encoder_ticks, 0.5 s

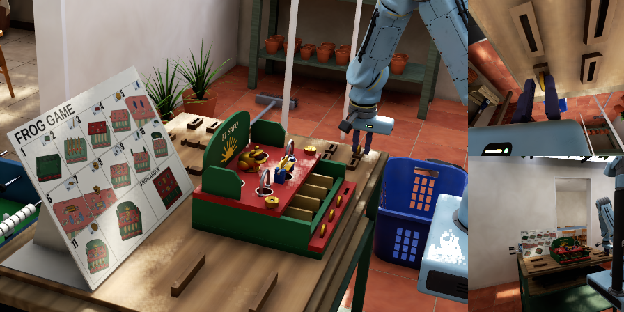R joints 1 29 -31 131 -140 -32 -138, 398 -165 39, 0 -1 -100, 100 -1 0, 18. Torso joints 532. Camera 147 1438 730, 31 -85 -42, -93 -36 5
2055,2379,1694,3534,453,1686,473,18,532

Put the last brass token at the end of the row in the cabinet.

2056,2378,1694,3535,453,1687,471,1,532
